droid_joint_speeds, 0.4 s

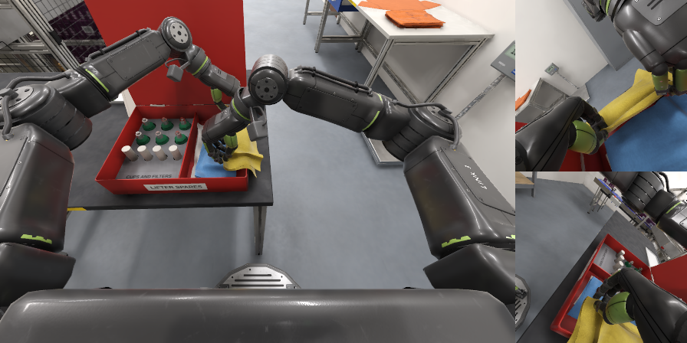R joints 81 18 -74 101 89 -67 -8, 397 86 97, 0 0 -100, 1 100 0, 0, tips 16 44 123, 23 55 125, 4 53 125, -13 49 121, -28 51 109. L joints 89 27 -83 62 117 -74 -58, 569 86 97, 0 0 -100, 1 100 0, 0, tips 15 -43 122, 20 -56 125, 4 -52 123, -13 -50 122, -28 -52 110. Torso joints 360. Base. Head 0 55. Camera 96 1 467, 57 0 -82, 0 -100 0

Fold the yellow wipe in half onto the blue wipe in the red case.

[0.00, -0.01, 0.00, -0.01, 0.00, 0.00, 0.00, 1.00, 0.000, 0.000, 0.000, 0.000, 0.000, 0.000, 0.000, 0.000, 0.000, 0.000, 0.000, 0.000, 0.000, 0.000, 0.000, 0.00, 0.00, 0.00, 0.01, 0.00, 0.00, 0.00, 1.00, 0.000, 0.000, 0.000, 0.000, 0.000, 0.000, 0.000, 0.000, 0.000, 0.000, 0.000, 0.000, 0.000, 0.000, 0.000, 0.000, 0.000, 0.000, 0.000, 0.00, 0.00]
